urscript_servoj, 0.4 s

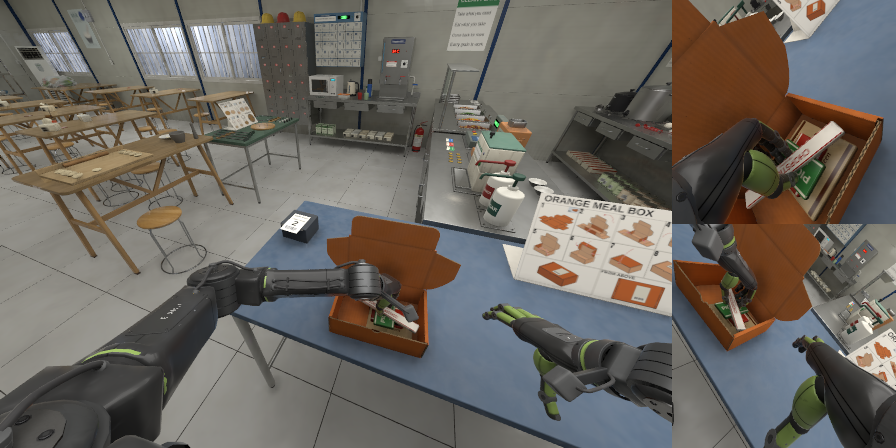R joints 41 78 -50 137 56 -62 41, 378 -247 158, -1 0 -100, 94 35 -1, 96, tips 15 -36 106, 21 130 107, 4 130 108, -13 131 104, -31 125 83. L joints 59 24 -79 101 33 -68 53, 487 -4 61, 0 0 -100, -90 43 0, 20, tips 15 -25 125, 21 -61 126, 4 -60 125, -13 -57 121, -27 -56 109. Torso joints 444. Base. Camera 106 23 627, 76 23 -61, 29 -96 0
servoj([0.7236, 1.3670, -0.8654, 2.3945, 0.9730, -1.0787, 0.7077]) # right
rq_move(0) # right
set_thumb([0.015, -0.036, 0.106]) # right
set_index([0.021, 0.130, 0.107]) # right
set_middle([0.004, 0.130, 0.108]) # right
set_ring([-0.013, 0.131, 0.104]) # right
set_little([-0.031, 0.125, 0.083]) # right
servoj([1.0293, 0.4243, -1.3786, 1.7636, 0.5816, -1.1924, 0.9169]) # left
rq_move(201) # left
set_thumb([0.015, -0.025, 0.125]) # left
set_index([0.021, -0.061, 0.126]) # left
set_middle([0.004, -0.060, 0.125]) # left
set_ring([-0.013, -0.057, 0.121]) # left
set_little([-0.027, -0.056, 0.109]) # left
set_torso([0.444])
set_base([0.000, 0.000, 0.0000])

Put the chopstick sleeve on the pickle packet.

set_thumb([0.015, -0.036, 0.107]) # right
set_index([0.021, 0.129, 0.107]) # right
set_little([-0.030, 0.125, 0.083]) # right
rq_move(157) # left
set_thumb([0.015, -0.015, 0.124]) # left
set_index([0.022, -0.074, 0.125]) # left
set_middle([0.004, -0.069, 0.125]) # left
set_ring([-0.013, -0.070, 0.121]) # left
set_little([-0.027, -0.070, 0.109]) # left
